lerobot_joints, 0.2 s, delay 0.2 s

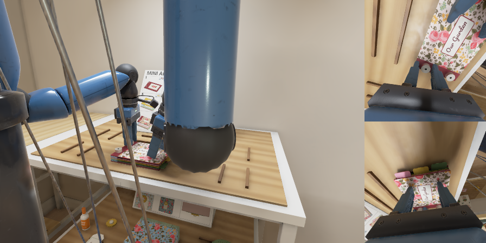R joints -23 -12 116 18 -95 -64, 335 -33 44, 1 34 -94, -100 1 0, 60. L joints -23 -5 111 0 -107 124, 376 88 45, 0 0 -100, -98 -18 0, 32. Torso joints 714. Base. Camera -222 -291 316, 92 29 -28, 30 -95 1
{"right_j1.pos": -22.7, "right_j2.pos": -12.4, "right_j3.pos": 116.0, "right_j4.pos": 18.3, "right_j5.pos": -95.1, "right_j6.pos": -63.9, "right_grip.pos": 63, "left_j1.pos": -23.3, "left_j2.pos": -4.7, "left_j3.pos": 111.2, "left_j4.pos": 0.1, "left_j5.pos": -106.6, "left_j6.pos": 123.7, "left_grip.pos": 34, "t1.pos": 713.7, "forward.pos": 0.0, "left.pos": 0.0, "turn_left.pos": 0.0}

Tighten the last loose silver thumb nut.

{"right_j1.pos": -22.8, "right_j2.pos": -12.5, "right_j3.pos": 115.7, "right_j4.pos": 18.2, "right_j5.pos": -94.8, "right_j6.pos": -63.9, "right_grip.pos": 63, "left_j1.pos": -23.2, "left_j2.pos": -4.8, "left_j3.pos": 111.3, "left_j4.pos": 0.1, "left_j5.pos": -106.5, "left_j6.pos": 166.4, "left_grip.pos": 18, "t1.pos": 713.5, "forward.pos": 0.0, "left.pos": 0.0, "turn_left.pos": 0.0}
